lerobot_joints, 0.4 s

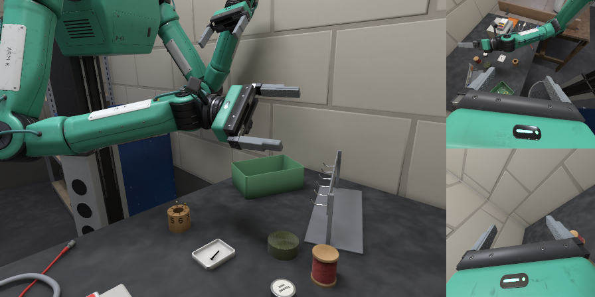R joints -4 24 -13 110 -53 -35 -68, 618 -349 266, 97 -25 -1, -20 -75 -63, 110. L joints 28 1 -22 123 71 -111 138, 415 -35 423, -19 -76 -62, -93 35 -14, 110. Torso joints 934. Camera 648 -848 371, -27 91 -31, 96 26 -4
{"right_j1.pos": -4.0, "right_j2.pos": 23.9, "right_j3.pos": -12.6, "right_j4.pos": 109.9, "right_j5.pos": -52.9, "right_j6.pos": -35.3, "right_j7.pos": -68.3, "right_grip.pos": 100, "left_j1.pos": 28.0, "left_j2.pos": 0.9, "left_j3.pos": -22.1, "left_j4.pos": 123.0, "left_j5.pos": 71.5, "left_j6.pos": -110.7, "left_j7.pos": 137.6, "left_grip.pos": 100, "t1.pos": 933.7}

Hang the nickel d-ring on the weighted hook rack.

{"right_j1.pos": 4.5, "right_j2.pos": 16.4, "right_j3.pos": -27.1, "right_j4.pos": 104.5, "right_j5.pos": -37.5, "right_j6.pos": -62.1, "right_j7.pos": -87.0, "right_grip.pos": 100, "left_j1.pos": 27.9, "left_j2.pos": 0.9, "left_j3.pos": -22.1, "left_j4.pos": 123.0, "left_j5.pos": 71.5, "left_j6.pos": -110.7, "left_j7.pos": 137.6, "left_grip.pos": 100, "t1.pos": 933.8}
